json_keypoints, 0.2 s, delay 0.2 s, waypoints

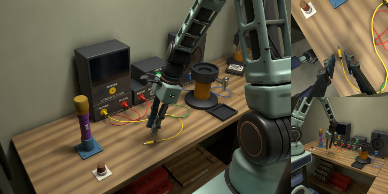R 432 -1 84, 9 29 -95, 96 -30 0, 29. Base. Camera -145 456 671, 68 -50 -53, -60 -80 -1
{"arm": {"points": [421.0, -35.7, 198.0, 408.8, 6.6, 83.7, 455.4, -7.8, 83.8]}, "base": [0.0, 0.0, 0.000]}

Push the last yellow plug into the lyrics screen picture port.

{"arm": {"points": [421.1, -35.6, 168.0, 408.9, 6.6, 53.7, 455.4, -7.9, 53.8]}, "base": [0.1, 0.6, 0.000]}
